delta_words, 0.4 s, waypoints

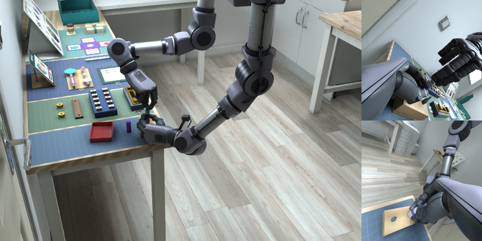R -117 733 1274, 0 100 0, 84 0 -54, 5, tips 15 37 124, 21 57 124, 5 57 125, -12 43 56, -28 40 51. L -116 779 1266, -34 0 94, 94 0 34, 10, tips 15 -34 124, 21 -59 125, 5 -59 125, -12 -43 55, -28 -40 51. Base. Camera 854, 0 53 85, 100 -1 0

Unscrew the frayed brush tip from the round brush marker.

R right 1 near 1 cw 14 open 3t500499500i500502500m500501500r500499500l500499501 L down 1 near 2 tipaway 0 close 10t505471487i499514495m500511495r500500500l500500500
